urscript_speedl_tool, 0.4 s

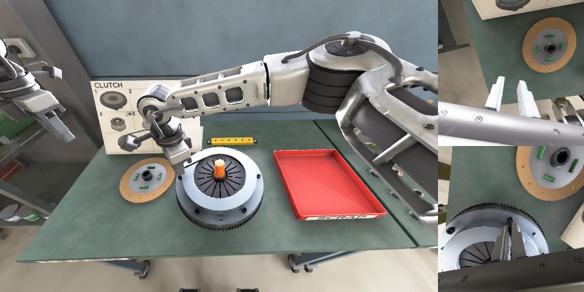R -115 350 253, 0 100 0, -56 0 83, 5. L -419 257 298, 0 100 0, 94 0 -34, 24. Base. Head 0 45. Camera 490, 0 71 71, 100 0 0

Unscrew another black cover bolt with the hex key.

speedl(in_tool([0.006, 0.013, 0.000, 0.01, 0.00, -2.05]), a=5) # right
rq_move(254) # right
speedl(in_tool([0.000, 0.000, 0.000, 0.00, 0.00, 0.00]), a=5) # left
rq_move(200) # left
set_base([0.000, 0.000, 0.000])
set_head([0.00, 0.00])
